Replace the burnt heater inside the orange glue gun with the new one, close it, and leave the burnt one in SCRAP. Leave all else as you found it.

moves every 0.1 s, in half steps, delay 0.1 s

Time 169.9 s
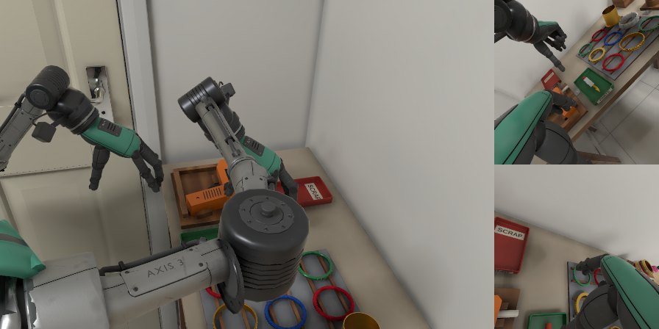C535 R503632415500600500599500483096t515488623i524605624m506606625r490540566l478539560e501587333 L439631416500600500400500493096t515512623i521394624m504394625r487393622l472396602e356640416

B513500560
B511500549
B508500537
B505500523
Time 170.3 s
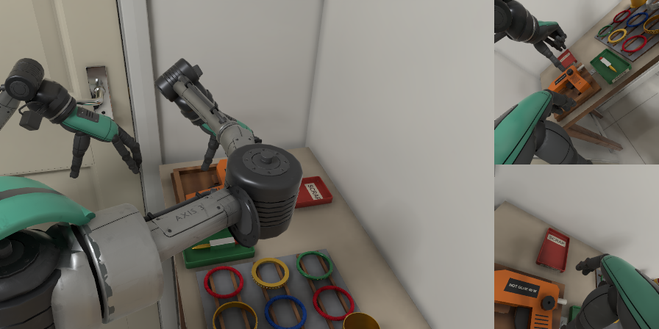C535 R491632435500600500600500499096t515488623i524605624m506606625r490540566l478539560e502587356 L428631426500600500403500477096t515512623i521394624m504394625r487393622l472396602e344640413

hold
hold
hold
hold
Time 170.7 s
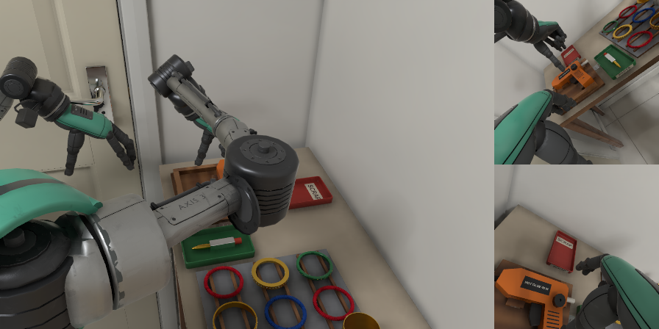C535 R489632438500600500600500501096t515488623i524605624m506606625r490540566l478539560e501587362 L425631428500600500403500474096t515512623i521394624m504394625r487393622l472396602e342640412

hold
R500506500t500501500i500497501m500499500
R502510499t500506501i500490501m500493500e502494499
R502514499t500512501i500485501m500488500e502490499
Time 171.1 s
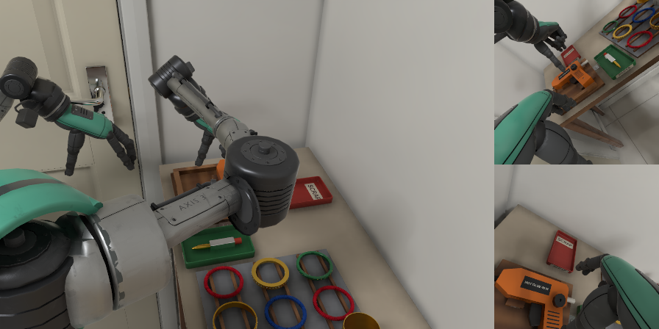C535 R489633438500600500600500502096t515489623i524601625m506604625r490540566l478539560e501587362 L425631428500600500403500474096t515512623i521394624m504394625r487393622l472396602e342640412

R502514499t500514501i500488500m500488500e502490499
R502514499t500512500i500490500m500488500e500498500
R502516499t500512500i500489500m500488500
R502514499t500513500i500489500m500488500
